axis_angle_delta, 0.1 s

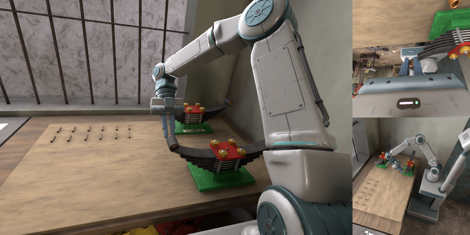R 423 129 169, -70 0 -71, 0 -100 0, 12. Base. Camera -32 256 462, 86 -27 -44, -25 -96 11

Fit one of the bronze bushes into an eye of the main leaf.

position: -1.3 0.0 0.0; rotation: -0.04 0.92 0.40 0.2
base: 0.0 0.0 0.0
